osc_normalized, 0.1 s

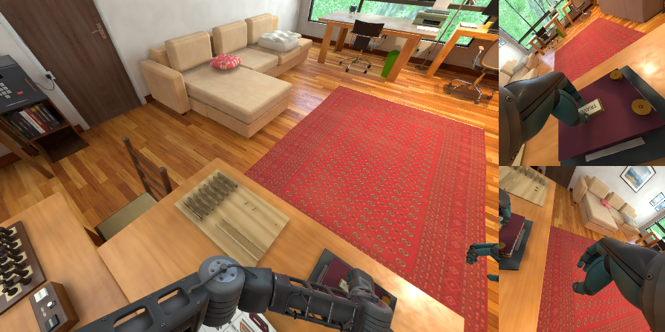R 601 -542 226, 0 -1 -100, 71 70 -1, 33, tips 15 23 124, 24 71 125, 6 71 125, -10 40 66. L 457 -255 77, 1 2 -100, -97 23 0, 9, tips 15 -30 124, 15 -64 125, 6 -44 71, -10 -40 65. Base. Camera 233 28 818, 62 24 -75, 36 -93 0

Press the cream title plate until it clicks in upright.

[0.000, 0.000, 0.000, 0.000, 0.000, 0.000, 0.32, 0.000, 0.000, 0.000, 0.000, 0.000, 0.000, 0.000, 0.000, 0.000, 0.000, 0.000, 0.000, 0.000, 0.000, 0.006, 0.000, 0.000, 0.000, 0.80, 0.000, 0.000, 0.000, 0.000, 0.000, 0.000, 0.000, -0.001, 0.008, 0.000, 0.000, 0.000, 0.000, 0.000, 0.000]
